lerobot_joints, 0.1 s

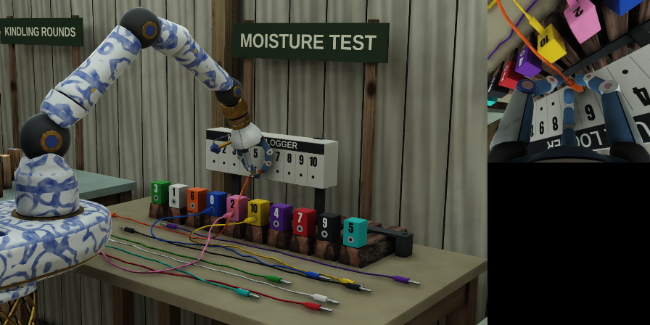R joints 20 38 11 90 -11 28 -29, 671 -122 981, 43 -6 -90, 82 44 36, 20, tips 0 -18 147, 16 10 147, -15 9 146. Torso joints 564. Base. Camera -884 -1360 1364, 76 63 -18, 64 -77 1
{"j1.pos": 19.9, "j2.pos": 37.7, "j3.pos": 11.5, "j4.pos": 89.5, "j5.pos": -11.3, "j6.pos": 27.9, "j7.pos": -28.7, "grip.pos": 14, "thumb_x.pos": 0.0, "thumb_y.pos": -18.1, "thumb_z.pos": 146.5, "index_x.pos": 16.1, "index_y.pos": 10.1, "index_z.pos": 147.1, "middle_x.pos": -14.9, "middle_y.pos": 8.5, "middle_z.pos": 146.1, "t1.pos": 564.4, "forward.pos": 0.0, "left.pos": 0.0, "turn_left.pos": 0.0}

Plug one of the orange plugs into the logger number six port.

{"j1.pos": 20.8, "j2.pos": 34.0, "j3.pos": 10.8, "j4.pos": 100.6, "j5.pos": -11.4, "j6.pos": 10.9, "j7.pos": -27.0, "grip.pos": 15, "thumb_x.pos": 0.0, "thumb_y.pos": -19.0, "thumb_z.pos": 146.5, "index_x.pos": 16.1, "index_y.pos": 8.1, "index_z.pos": 146.1, "middle_x.pos": -16.6, "middle_y.pos": 9.6, "middle_z.pos": 146.4, "t1.pos": 564.4, "forward.pos": -0.2, "left.pos": 0.0, "turn_left.pos": 0.0}
